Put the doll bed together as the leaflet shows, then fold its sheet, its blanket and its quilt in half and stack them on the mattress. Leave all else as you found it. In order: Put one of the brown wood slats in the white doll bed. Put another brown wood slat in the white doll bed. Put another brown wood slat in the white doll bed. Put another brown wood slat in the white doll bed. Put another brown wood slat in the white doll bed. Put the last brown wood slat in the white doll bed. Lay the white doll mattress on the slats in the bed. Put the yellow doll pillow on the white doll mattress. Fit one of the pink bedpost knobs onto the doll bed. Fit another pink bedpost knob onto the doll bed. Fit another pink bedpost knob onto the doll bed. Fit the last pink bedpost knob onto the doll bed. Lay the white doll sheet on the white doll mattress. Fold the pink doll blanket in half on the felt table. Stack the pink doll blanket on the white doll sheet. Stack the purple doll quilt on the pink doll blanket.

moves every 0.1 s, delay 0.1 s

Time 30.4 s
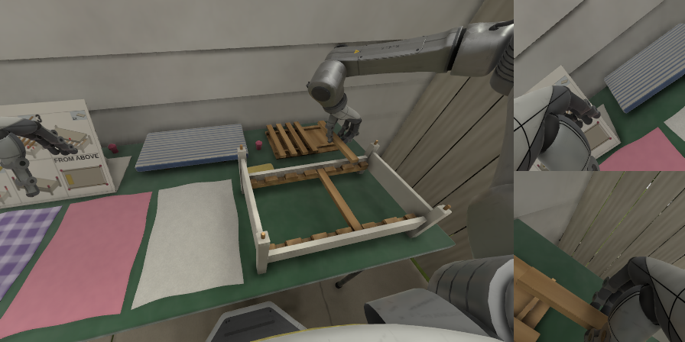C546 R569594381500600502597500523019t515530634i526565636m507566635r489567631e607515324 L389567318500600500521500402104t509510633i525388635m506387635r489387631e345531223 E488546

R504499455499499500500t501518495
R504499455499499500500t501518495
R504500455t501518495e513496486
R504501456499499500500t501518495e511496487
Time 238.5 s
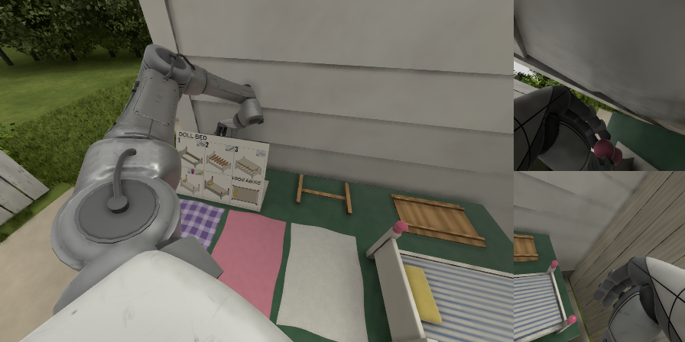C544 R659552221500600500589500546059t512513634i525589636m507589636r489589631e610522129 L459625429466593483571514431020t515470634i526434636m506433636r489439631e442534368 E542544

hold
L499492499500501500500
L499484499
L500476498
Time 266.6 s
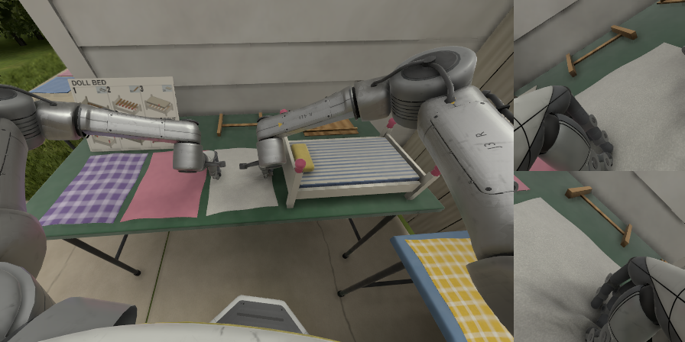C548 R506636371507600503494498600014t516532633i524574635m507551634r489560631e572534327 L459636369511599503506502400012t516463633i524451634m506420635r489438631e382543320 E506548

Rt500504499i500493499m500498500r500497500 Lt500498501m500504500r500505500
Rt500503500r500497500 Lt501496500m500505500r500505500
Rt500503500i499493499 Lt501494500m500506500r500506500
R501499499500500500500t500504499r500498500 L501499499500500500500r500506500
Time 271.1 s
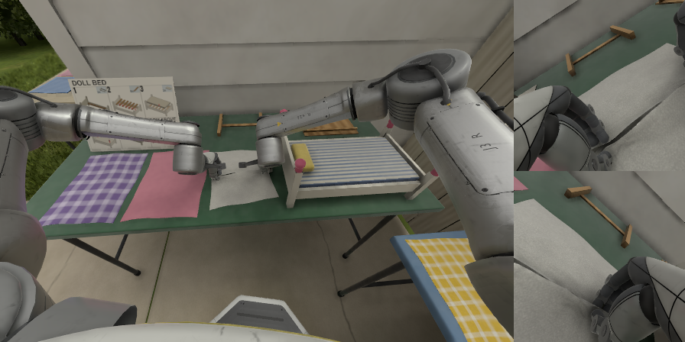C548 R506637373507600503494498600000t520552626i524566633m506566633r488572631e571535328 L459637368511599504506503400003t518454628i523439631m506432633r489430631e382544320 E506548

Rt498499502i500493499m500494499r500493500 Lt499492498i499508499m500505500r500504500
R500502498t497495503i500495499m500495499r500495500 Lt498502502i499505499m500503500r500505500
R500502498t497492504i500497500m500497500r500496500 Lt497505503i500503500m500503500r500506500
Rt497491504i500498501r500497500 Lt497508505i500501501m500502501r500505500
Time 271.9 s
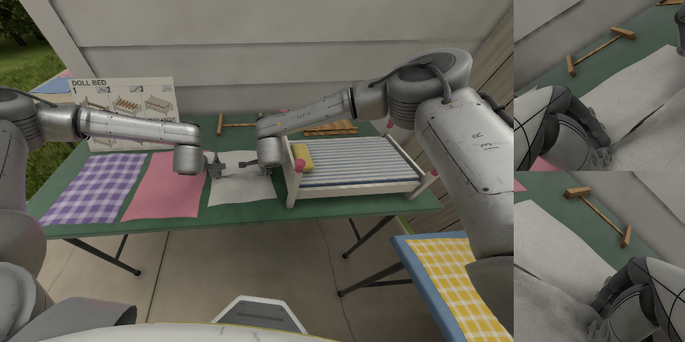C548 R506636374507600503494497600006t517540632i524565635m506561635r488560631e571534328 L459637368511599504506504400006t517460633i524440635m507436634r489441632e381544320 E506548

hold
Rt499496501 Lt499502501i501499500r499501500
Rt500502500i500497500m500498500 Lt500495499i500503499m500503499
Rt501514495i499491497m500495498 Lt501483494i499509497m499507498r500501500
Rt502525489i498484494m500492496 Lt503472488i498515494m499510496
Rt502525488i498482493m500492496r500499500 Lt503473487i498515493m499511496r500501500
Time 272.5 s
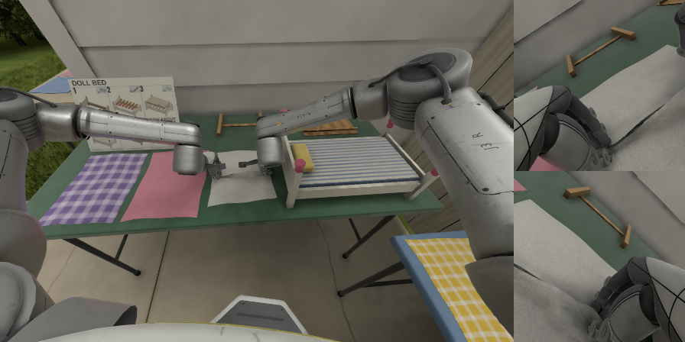C548 R506636374507600503494497600002t518543632i524565635m506559634r488559631e571534328 L459636368511599505506504400002t517457632i524442634m507437635r488442632e381544320 E506548

Rt502522489 Lt503474487m500511496
Rt502522489m499491496r500498500 Lt502475487i496516493m500511496r500502500
Rt502523489i498483494m499490496 Lt502475487r500503499
Rt502523489 Lt502475487i495516493m499512495
Rt502523488i498482493m500489495r500499500 Lt503475487i495517493
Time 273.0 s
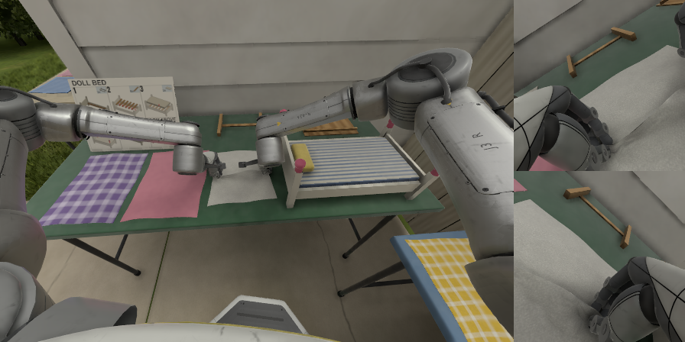C548 R506636374507600503494497600000t518547631i524563634m506560635r488558632e571534328 L459636368511599505506504400000t518454631i527442634m507438635r488443632e381544320 E506548

Rt502524488r500498500 Lt503474487
R500502497t502524488i498482493 L500501497t503474487r500502500
R500501497t502524488 L500500497t503474487m500512495
R500498497t502524488m499488495 L500498497t503474487i494517492
R501495497t502525488i498482492 L500495497t503474487
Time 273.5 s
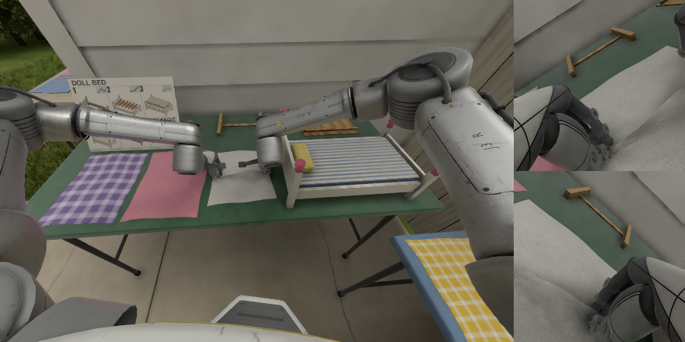C548 R506636373507600503494497600000t518546631i524562635m507560635r489555631e571534327 L459636368511599504506504400000t518454632i527443635m507440635r488446632e381544320 E506548

R501492498t502525488 L501492498t503473487m499512495r500501500
R501490498t503526487i497482492r500499500 L501490499t503473487i495518492r500501500
R501488499t503526487m499487494 L501488499t503473487i495519492
R501487499t503526487 L501487499t503474486m499511495r500501500
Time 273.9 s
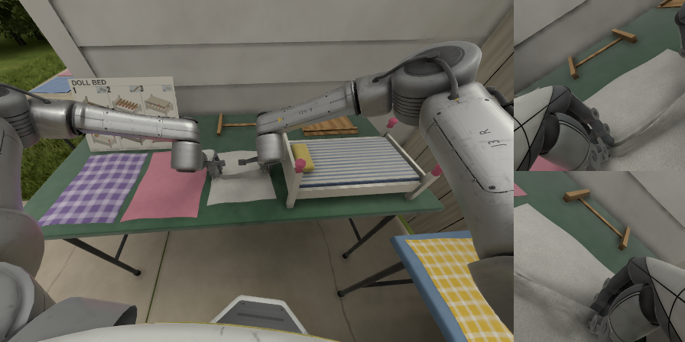C548 R506633373507600503494498600000t518546632i524561634m507560636r489555631e572532327 L459633367511599504506503400000t518453632i528443635m507442635r488447631e381542319 E506548

R500487499t503526487 L500487500t503474487i493518492r500502500
R500488500t503526487 L498489499t503475487i499525489
R500489500t503526487 L500489499t503475487
R501491499t503526487 L500491499t503475487m500510495
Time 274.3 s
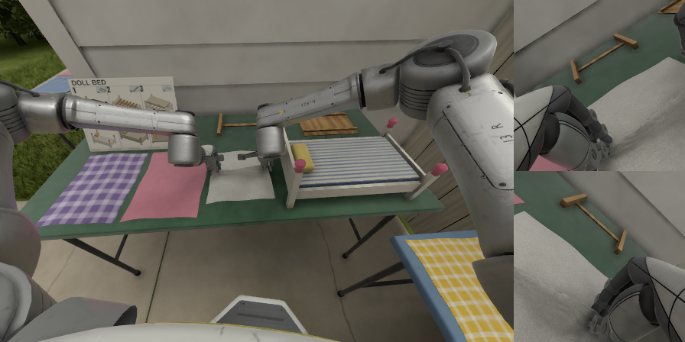C548 R506628373507600503494498600000t518546632i522561635m507559636r489554631e573528326 L459627367511599504506503400000t519450631i526440637m506443635r488449631e380539318 E506548

Rt503526487 L502494498t502475487
R501498499t503526487 Lt502475487
Rt503526487 Lt502475487
Rt503526487 Lt502475487
Rt503526487 Lt502475487
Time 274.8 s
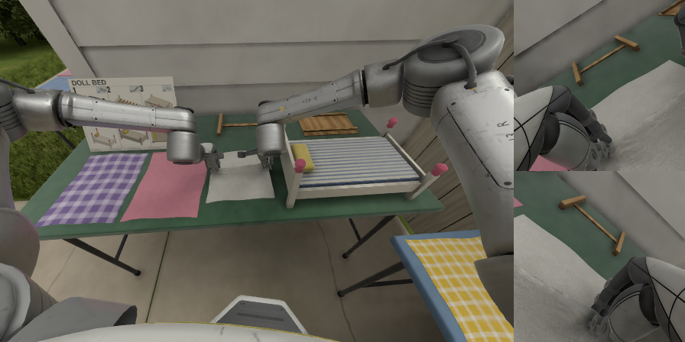C548 R506626373507600502494498600000t518546632i522561635m507559636r489554631e573527326 L459626367511599504506503400000t519450631i525439637m507443635r488449631e380537318 E506548

Rt503526487 Lt502475487
Rt503526487 Lt502475487m499511495
Rt503526487 Lt502475487
Rt503526487 Lt503475487
Rt503526487 Lt503475487i496525489
Rt503526487 Lt503475487
Rt503526487 Lt503475487
Rt503526487 Lt503474487
Rt503526487 Lt503474486
Rt503526487 Lt503474486
Rt503526487 Lt503474486
Rt503526487 Lt503474486
Rt503526487 Lt503474486
Rt503526487 Lt503474486
Rt503526487 Lt503474486
Rt503526487 Lt503474486
Rt503526487 Lt503474486
Rt503526487 Lt503474486
Rt503526487 Lt503474486
Rt503526487 Lt503474486
Rt503526487 Lt503474486
R501497499t503526487 L501498499t503474486
R501492499t503526487 L501493499t503474486
R501487498t503526487 L501487499501500501500t503474486
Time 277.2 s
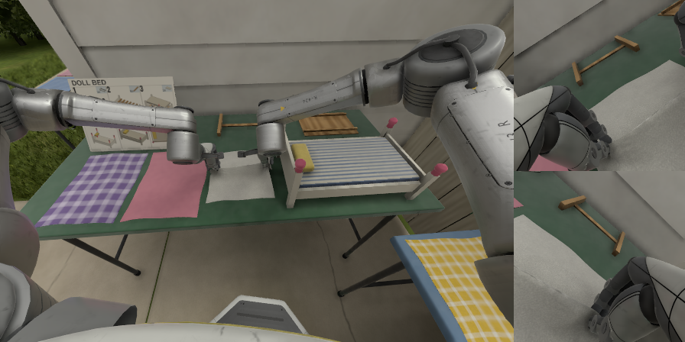C548 R506626373507600502494498600000t518546632i522561635m507559636r489554631e573527326 L459626367511599504506503400000t519450632i525439637m507443636r488449631e380537318 E506548

R500481498500500501500t503526487 L500481499t503474486
R501477498t503526487 L500476499t503474486
R501474499t503526487 L501474499t503474486
R500474498t503526487 L501473500t503474486
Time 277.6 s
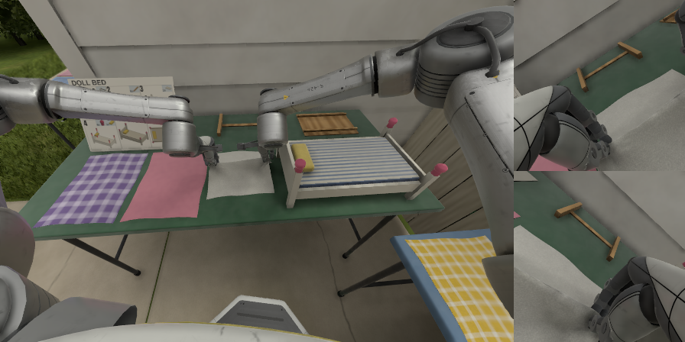C548 R506618373506600503494498600000t518546632i522561635m507559636r489554631e575522324 L459618367510599505506504400000t519450632i525439637m507443636r488449631e379533316 E506548

R501474498t503526487 L501474500500500501500t503474486e501484497
R501473499t503526487 L501473499t503474486
R501473499500500501500t503526487 L500473499t503474486i495526488
R501473499t503526487 L500473499500500501500t503474486
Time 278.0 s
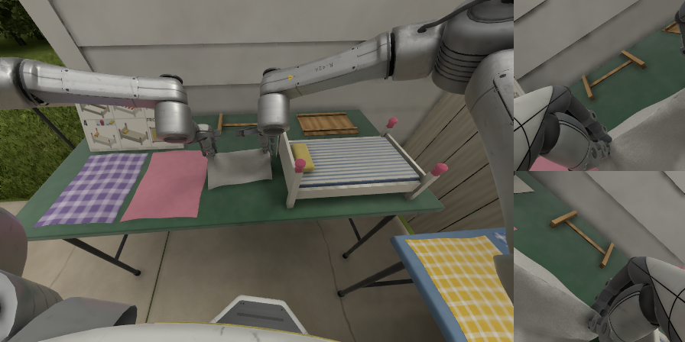C548 R505607373506600503494498600000t518546632i522561635m507559636r489554631e577515322 L459607368510599505506504400000t519450632i525439637m507443636r488449631e378526314 E506548

R500473498t503526487 L501473498t503475486
R500474498t503526487 L501473499t503475486
R501476498501500501500t503526487 L501476499t503475486
R501478499t503526487 L501479499499500501500t503475487
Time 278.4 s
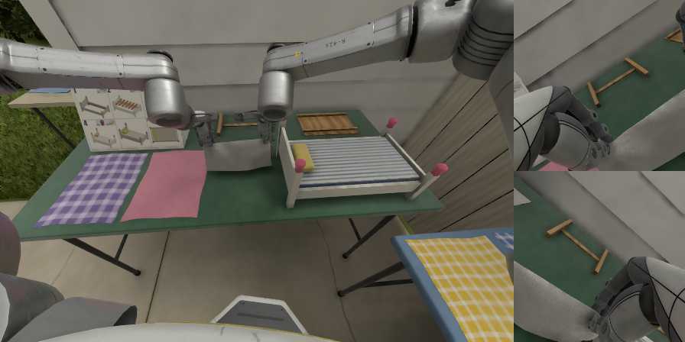C548 R505594372505600503494497600000t518546632i522561635m507559636r489554631e579509319 L459594368509599505506504400000t519450631i527440637m507443636r488449631e377520311 E506548

R501484499t503526487 L501484499t503475487
R501490499t503526487 L501489500t503475487
R501495499t503526487 Lt503475486m498512494
Rt503526487 L501498499t503475486
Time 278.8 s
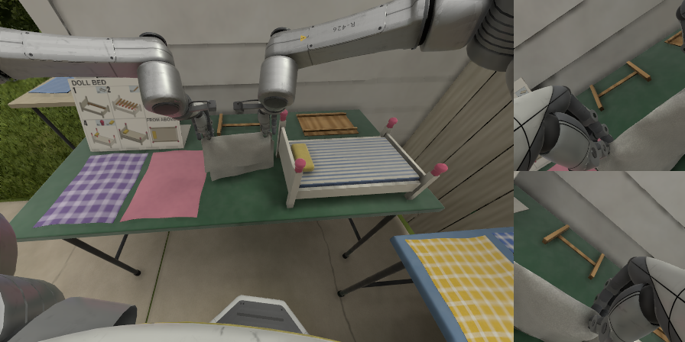C548 R505589372505600504494497600000t518546632i522561635m507559636r489554631e581505318 L459589368508600504506503400000t519450631i527440637m507443636r488449631e377518310 E506548

Rt503526487 Lt503475487
Rt503526487 Lt503475487i493524489
Rt503526487 Lt503475487
Rt503526487 Lt503475487
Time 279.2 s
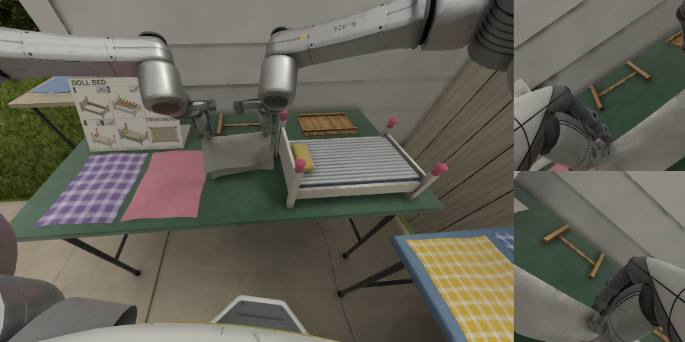C548 R505588372505600504494497600000t518546632i522561635m507559636r489554631e581505317 L459588368508600504506503400000t519449631i527440637m504446635r488449631e377517310 E506548

Rt503526487 Lt503475487
Rt503526487 Lt503475486
Rt503526487 Lt503475486
Rt503526487 Lt503475486
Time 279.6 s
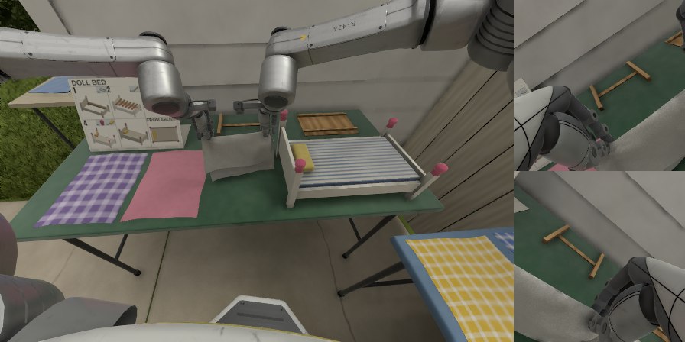C548 R505588372505600504494497600000t518546632i522561635m507559636r489554631e581505317 L459588368508600504506503400000t519449631i527440637m504446635r488449631e377517310 E506548

Rt503526487 Lt503475486
Rt503526487 Lt503475487
Rt503526487 Lt503475487
Rt503526487 Lt503475486
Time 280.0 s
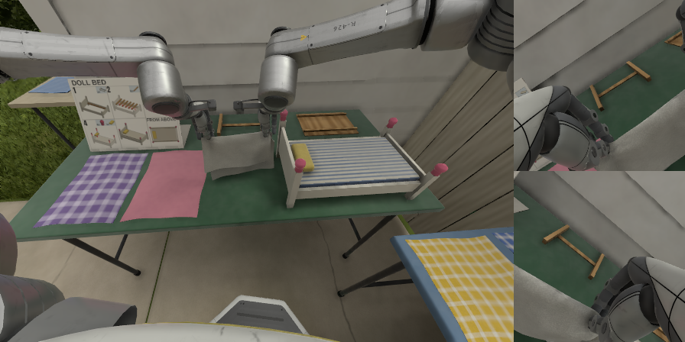C548 R505588372505600504494497600000t518546632i522561635m507559636r489554631e581505317 L459588368508600504506503400000t519449632i527440637m504446635r488449631e377517310 E506548

Rt503526487 Lt503475486
Rt503526487 Lt503475486i493525489
Rt503526487 Lt503475486
Rt503526487 Lt503475487
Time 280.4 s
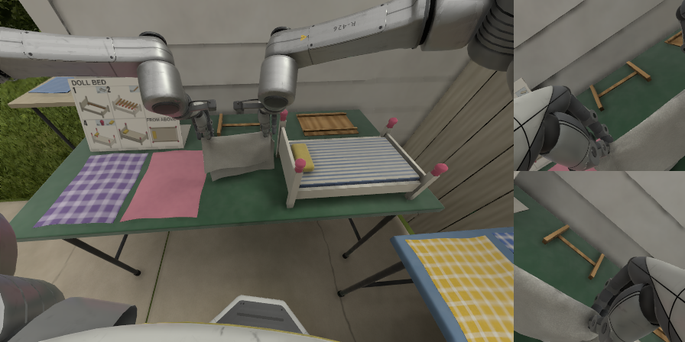C548 R505588372505600504494497600000t518546632i522561635m507559636r489554631e581505317 L459588368508600504506503400000t519449632i527440637m504446635r488449631e377517310 E506548

Rt503526487 Lt503475486i494526488
Rt503526487 Lt503475486
Rt503526487 Lt503475486
Rt503526487 Lt503475486
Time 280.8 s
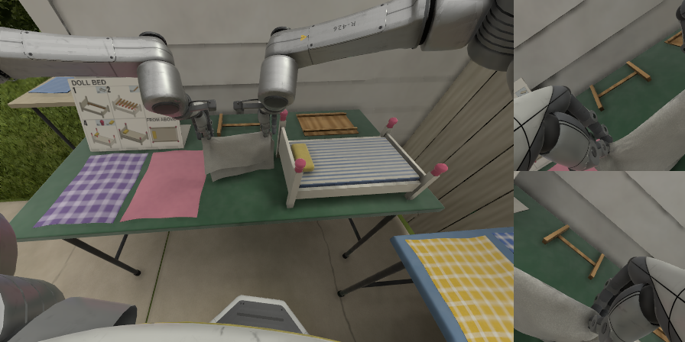C548 R505588372505600504494497600000t518546632i522561635m507559636r489554631e581505317 L459589368508600504506503400000t519449631i526440637m504446635r488449631e377517310 E506548

Rt503526487 Lt503475486
Rt503526487 Lt503475486
Rt503526487 Lt503475486
Rt503526487 Lt503475486
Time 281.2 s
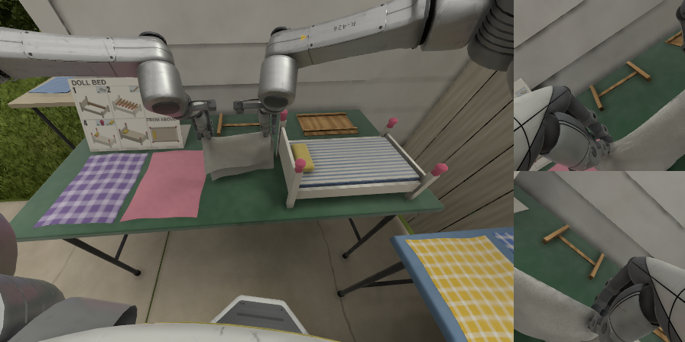C548 R505588372505600504494497600000t518546632i522561635m507559636r489554631e581505317 L459588368508600504506503400000t519449631i526440637m504446635r488449631e377517310 E506548

Rt503526487 Lt503475486
Rt503526487 Lt503475486
Rt503526487 Lt503475486
Rt503526487 Lt503475486
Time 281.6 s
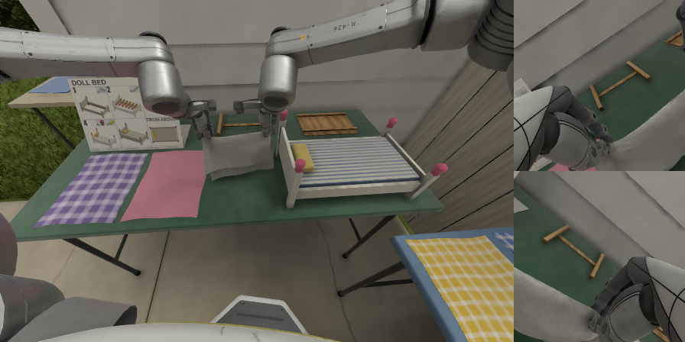C548 R505588372505600504494497600000t518546632i522561635m507559636r489554631e581505317 L459588368508600504506503400000t519449631i526440637m504446635r488449631e377517310 E506548

Rt503526487 Lt503475486
Rt503526487 Lt503475486
Rt503526487 Lt503475486
R501495498t503526487 L501495499t503475486
R501489498t503526487 L501489499t503475486
R501484498t503526487 L501483498t503475486
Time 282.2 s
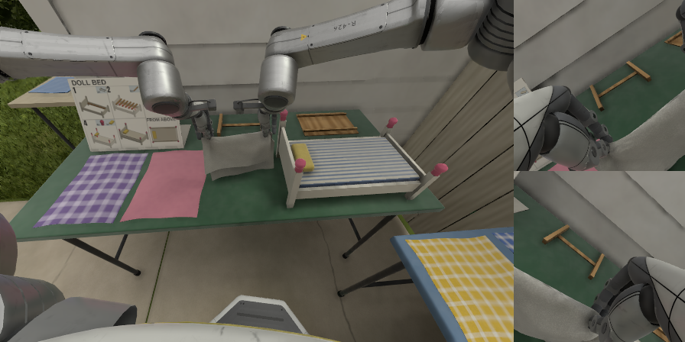C548 R505588372505600504494497600000t518546632i522561635m507559636r489554631e581505317 L459588368508600504506503400000t519449631i526440637m504446635r488449631e377517310 E506548

R501480497t503526487e500490495 L501480497t503475486
R501476497t503526487 L500476498t503475486e501489496
R501472498t503526487 L501472498500500501500t503475486
R502469498t503526487 L501469498t503475486
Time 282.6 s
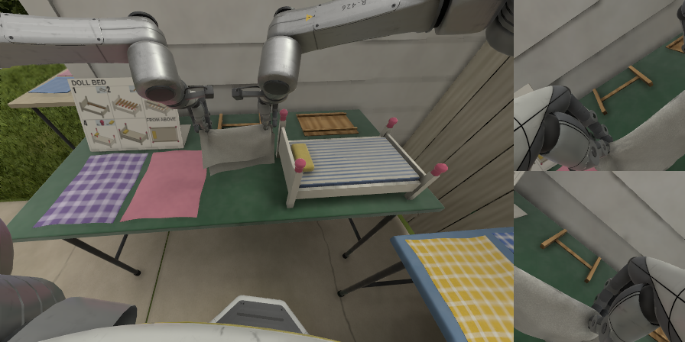C548 R505580372505600504494497600000t518546632i522561635m507559636r489554631e582500315 L459580367508600504506504400000t519449631i526440637m504446635r488449631e376514308 E506548

R502468497500500501500t503526487 L501468498t503475486
R501468497t503526487 L501467498t503475486
R501467497t503526487 L502467498t503475486
R503468497t503526487 L503468498t503475486
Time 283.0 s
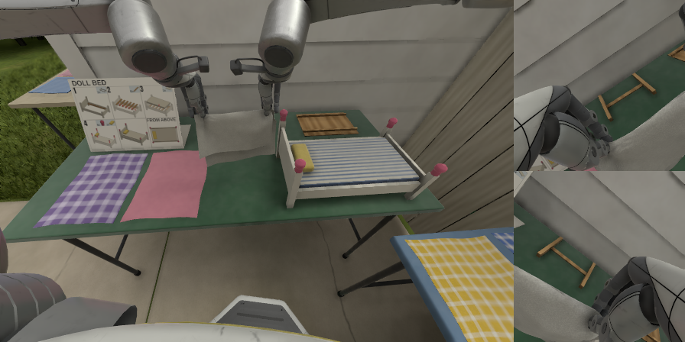C548 R506566371504600504494497600000t518546632i522561635m507559636r489554631e584495311 L459566367507600504506504400000t519449631i526439637m504446635r488449631e376509305 E506548

R505470497t503526487 L505470497t503475486
R509473497t503526487 L509473497500500501500t503475486
R512476496t503526487 L513476497t502475486e512487504
R518479496t503526487 L518479496t502475486e515488507
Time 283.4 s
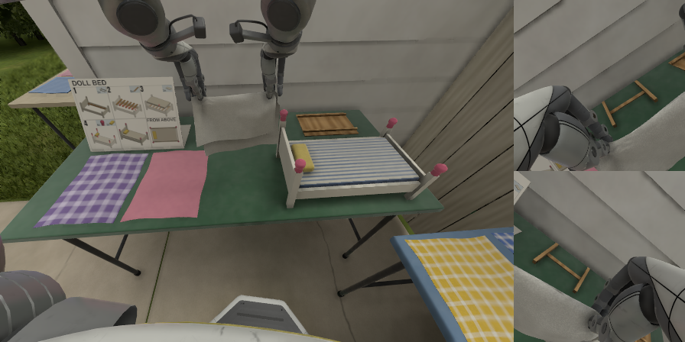C548 R507555371504600504494496600000t518546632i522561635m507559636r489554631e587490307 L460555366507600504506504400000t519449631i526439637m504446635r488449631e378505304 E506548

R522483495t503526487 L522483495t502475486e518491511
R526487496t503526487 L526487496t502475486
R529491496t503526487 L529490496t502475487
R532494496t503526487 L532493496t502475487
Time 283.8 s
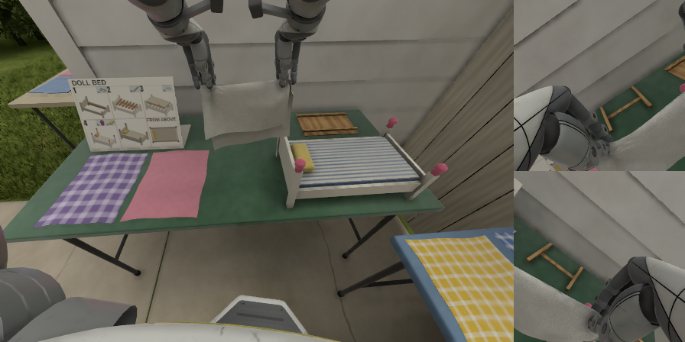C548 R516546369504600504494496600000t518546632i522561635m507559636r489554631e594488302 L469546365507600504506504400000t519449631i526439637m504446635r488449631e385499308 E506548

R532495496t503526487e525503486 L532495496t502475486
R532496497t503526487e524503486 L532497496t502475486
R532497497500499500500t503526487e524506487 L532498496t502475486
R532499498t503526487e524508487 L532499497501499500500t502475486
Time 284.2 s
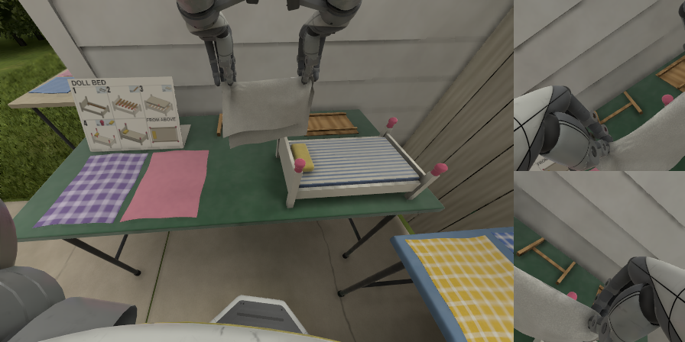C548 R528544368504600504494496600000t518546632i522561635m507559636r489554631e605489296 L481544364507600504506503400000t519448631i526439637m504446635r488449631e396496314 E506548

R533500498t503526487 L533500497t502475486
R533500498t503526487 L533500497t502475486
R532500498t503526487 L532501497t502475486
R531500498500499500500t503526487 L531501497500499500500t502475486
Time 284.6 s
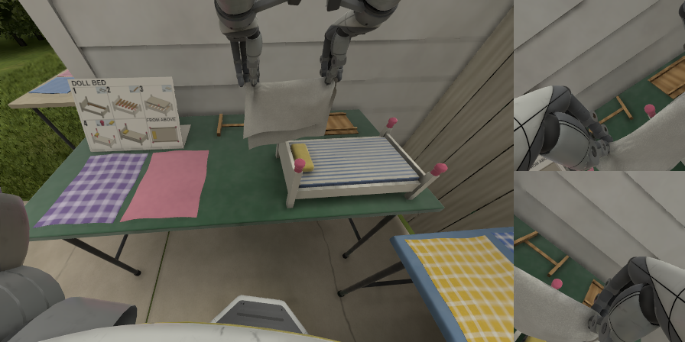C548 R544544368503600504493496600000t518546632i522561635m507559636r489554631e615493289 L497544363506600505507504400000t519448631i526439637m504446635r488449631e409494320 E506548

R531500498t503526487 L530501497t502475486
R530500499t503526487 L529500497t502475486
R527501499t503526487 L527500497t502475486
R523500498t503526487e511505489 L523500498t502475486e525498503
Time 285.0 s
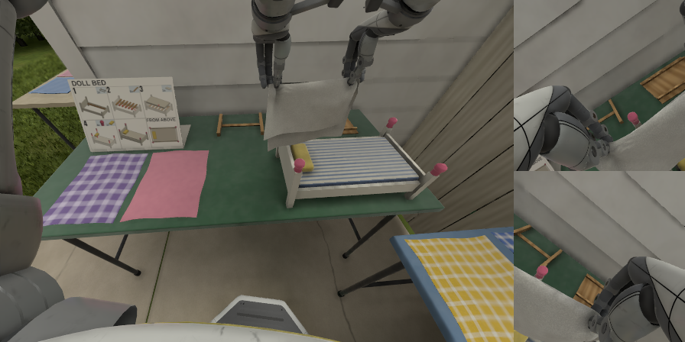C548 R558545367503600504492496600000t518546632i522561635m507559636r489554631e624497282 L511545362506600504508504400000t519448631i526439637m504446635r488449631e423493324 E506548

R519499498t503526487e508503491 L519500498t502475486
R513499498500499500500t503526487 L514499498t502475486
R509499499t503526487 L509499498501499499500t502475486
R505499500t503526487 L504500499t502475486
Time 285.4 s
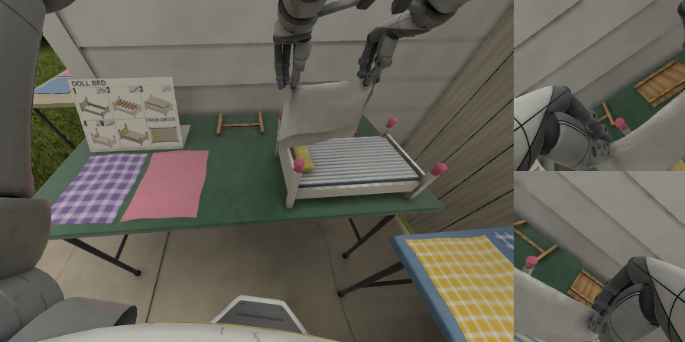C548 R567545367503600504491496600000t518546632i522561635m507559636r489554631e628499278 L520545362506600504508504400000t519448631i526439637m504446635r488449631e432491325 E506548

R501499499t503526487 Lt502475486
Rt503526487 Lt502475486
Rt503526487 Lt502475486
Rt503526487 Lt502475486
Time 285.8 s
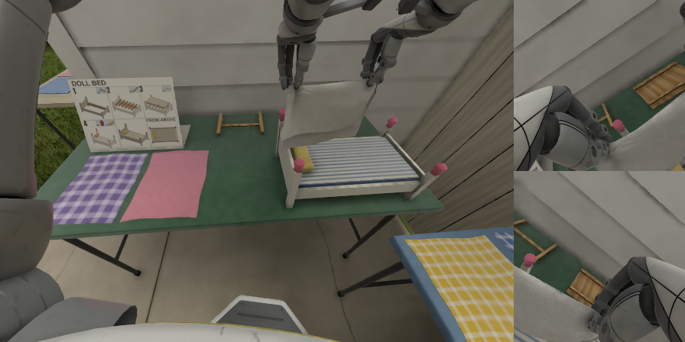C548 R568545367503600504491496600000t518546632i522561635m507559636r489554631e629499277 L521545362506600505509504401000t519448631i526439637m504446635r488449631e433491325 E506548

Rt503526487 Lt502475486
R498499499t503526487 Lt502475486
R497499499t503526487 L497499499t502475486
Rt503526487 Lt502475486
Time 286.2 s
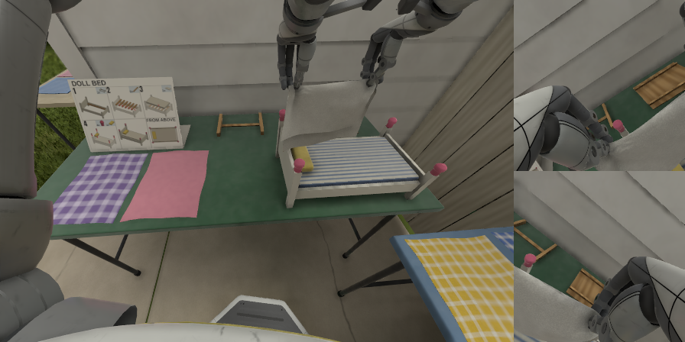C548 R568545367503600504491496600000t518546632i522561635m507559636r489554631e629499277 L521545362507600505509504401000t519448631i526439637m504446635r488449631e433491325 E506548

Rt503526487 Lt502475486
Rt503526487 Lt502475486
Rt503526487 Lt502475486
Rt503526487 Lt502475486
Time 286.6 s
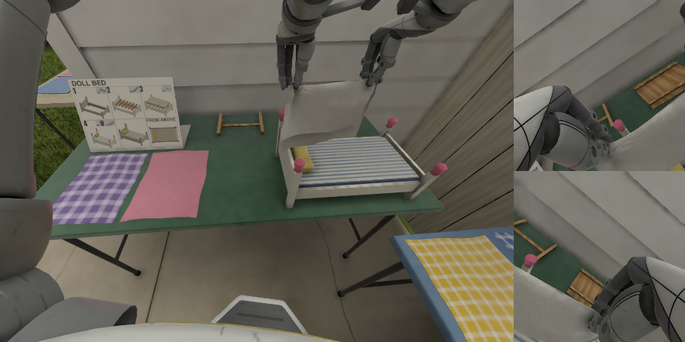C548 R568545367503600504491496600000t518546632i522561635m507559636r489554631e629499277 L521545362507600505509504401000t519448631i526439637m504446635r488449631e433491325 E506548

Rt503526487 Lt502475486 B501496500
Rt503526487 Lt502475486 B503485499
Rt503526487 Lt502475486 B505471497
Rt503526487 L505500499499500501500t502475486 B507458496
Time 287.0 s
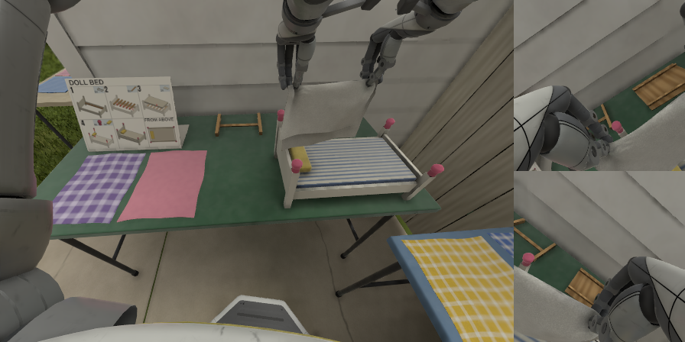C548 R568545367504600504491496600000t518546632i522561635m507559636r489554631e630499277 L521545362507600505509504400000t519448631i526439637m504446635r488449631e433492325 E506548

Rt503526487 Lt502475486 B508449496
R504500499t503526487 Lt502475486 B509446495
Rt503526487 Lt502475486 B509447495
Rt503526487 Lt502475486 B508452496
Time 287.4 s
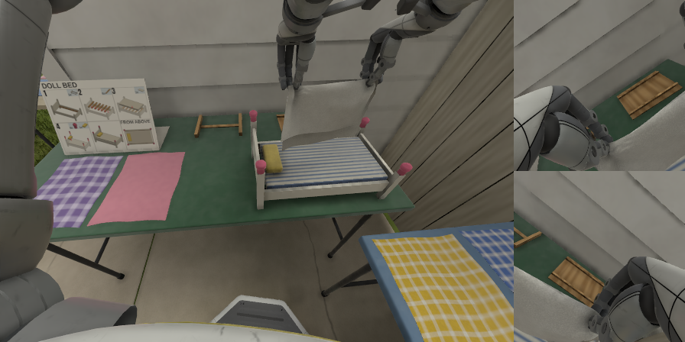C548 R568545367503600504491497600000t518546632i522561635m507559636r489554631e629499277 L521545362506600504509504400000t519448631i526439637m504446635r488449631e432492325 E506548

Rt503526487 Lt502475486 B506462497
Rt503526487 Lt502475486 B504475498
Rt503526487 Lt502475486
R495498499500500499500t503526487 Lt502475486
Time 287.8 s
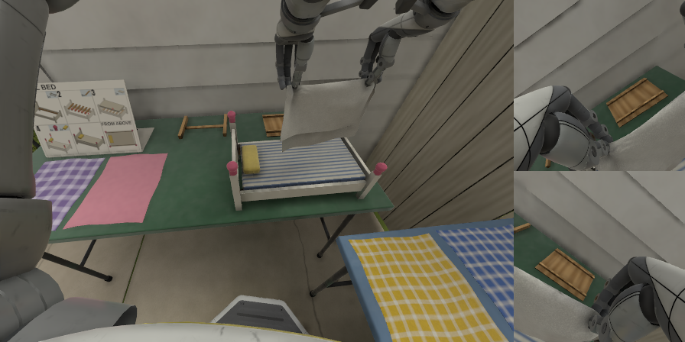C548 R567545367502600504491496600000t518546632i522561635m507559636r489554631e627499277 L520545362506600504509504400000t519448631i526439637m504446635r488449631e431492325 E506548

Rt503526487 Lt502475486
Rt503526487 Lt502475486
Rt503526487 Lt502475486
Rt503526487 Lt502475486
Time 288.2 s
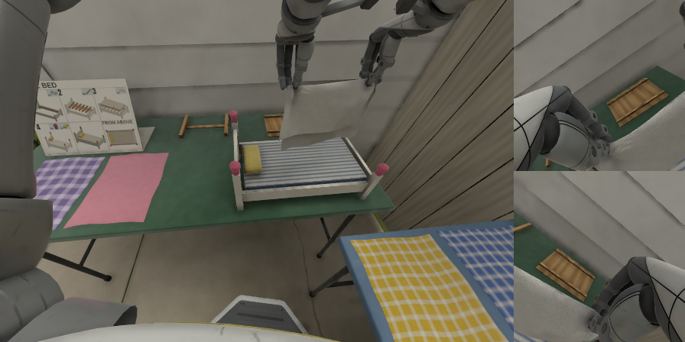C548 R568545367504600504491497600000t518546632i522561635m507559636r489554631e630499277 L521545362507600504509504400000t519448631i526439637m504446635r488449631e434492325 E506548

Rt503526487 Lt502475486
Rt503526487 Lt502475486
Rt503526487 Lt502475486
Rt503526487 Lt502475486
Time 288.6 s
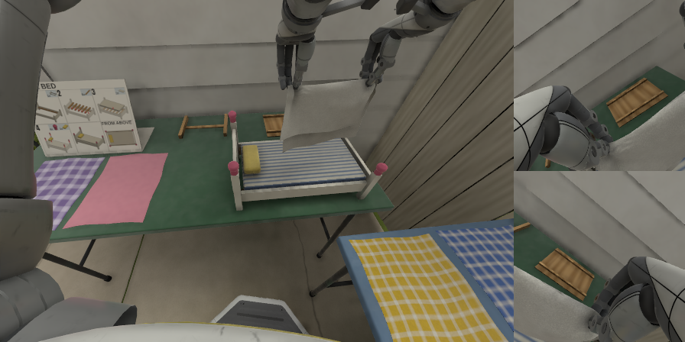C548 R568545367503600504491497600000t518546632i522561635m507559636r489554631e629499277 L521545362506600504509504400000t519448631i526439637m504446635r488449631e433492325 E506548

Rt503526487 Lt502475486
Rt503526487 Lt502475486
Rt503526487 Lt502475486
Rt503526487 Lt502475486
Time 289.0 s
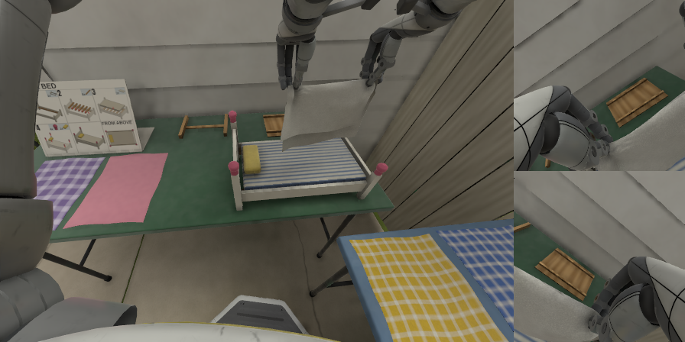C548 R568545367503600504491497600000t518546632i522561635m507559636r489554631e629499277 L521545362506600504509504400000t519448631i526439637m504446635r488449631e433492325 E506548

Rt503526487 Lt502475486
Rt503526487 Lt502475486
Rt503526487 Lt502475486
Rt503526487 Lt502475486
Rt503526487 Lt502475486
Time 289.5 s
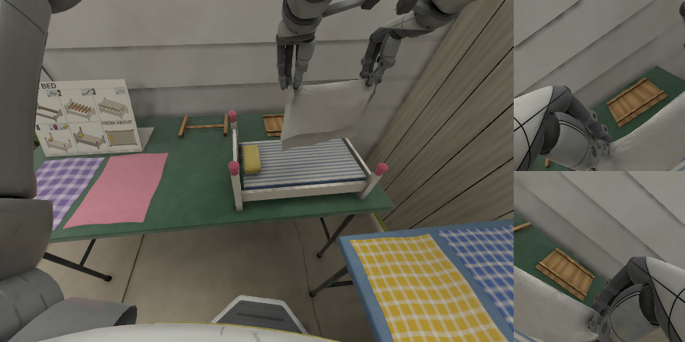C548 R568545367503600504491497600000t518546632i522561635m507559636r489554631e629499277 L521545362506600504509504400000t519448631i526439637m504446635r488449631e433492325 E506548

Rt503526487 Lt502475486
Rt503526487 Lt502475486
Rt503526487 Lt502475486
R499500498t503526487 L499500498t502475486
R499502497t503526487 L499502497t502475486
R499504496t503526487 L499504496t502475486
R499505495t503526487 L499506495t502475486
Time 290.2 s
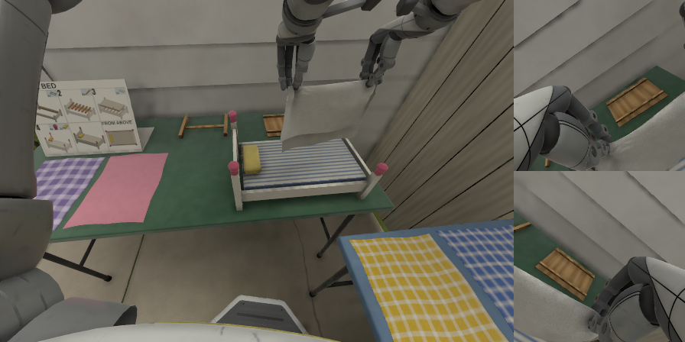C548 R568546367503600504491497600000t518546632i522561635m507559636r489554631e629499277 L521546362506600504509504400000t519448631i526439637m504446635r488449631e433492325 E506548

R499507493t503526487 L499508494t502475486
R500509492t503526487 L499509493t502475486
R500510492t503526487 L500510492t502475486
R499512491t503526487 L500512491t502475486
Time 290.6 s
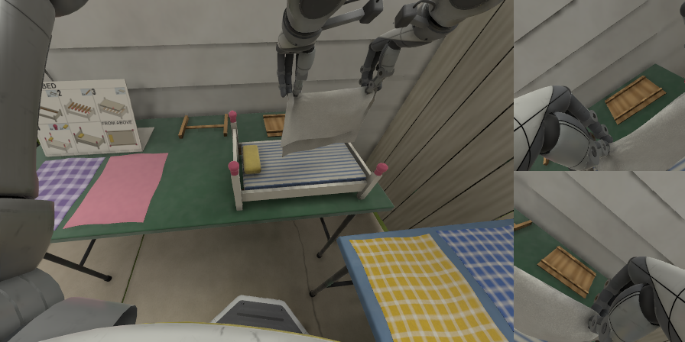C548 R568549365503600504491496600000t518546632i522561635m507559636r489554631e631500275 L521549360506600504509504400000t519448631i526439637m504446635r488449631e433493326 E506548

R500513491t503526487 L500513491t502475486
R500512491t503526487 L500513490t502475486
R499512490t503526487 L500512490t502475486
R499512490t503526487 L500512491t502475486
